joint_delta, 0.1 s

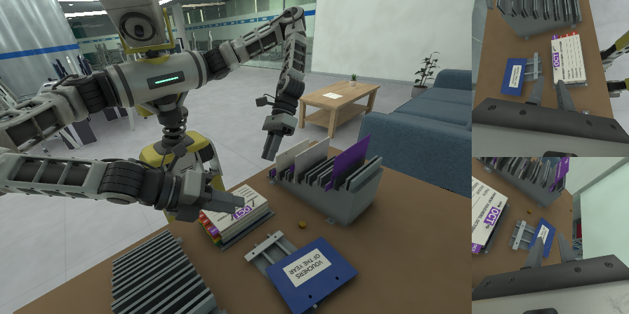R joints 85 49 -97 100 -66 26 -99, 521 -63 228, 34 77 -54, 59 27 76, 28. L joints 126 52 -146 118 -44 24 -88, 412 137 207, 16 -62 -76, -90 23 -38, 25. Torso joints 465. Base. Camera 795 -216 544, -71 45 -54, 59 80 -11

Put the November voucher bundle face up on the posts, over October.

R452505558475546510385500 L549480496486414579655499 B500500500
